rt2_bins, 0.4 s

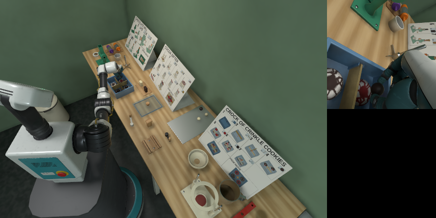R 744 -144 69, 9 -24 -97, 97 26 3, 9, tips 15 30 124, 15 65 126, 7 43 67, -10 41 60, -21 40 54. Base. Camera -345 -441 1072, 60 -3 -80, -4 -100 0

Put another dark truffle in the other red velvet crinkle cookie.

0 128 128 109 128 128 128 255 128 128 128 128 128 128 128 128 128 128 128 128 128 128 128 128 128 128
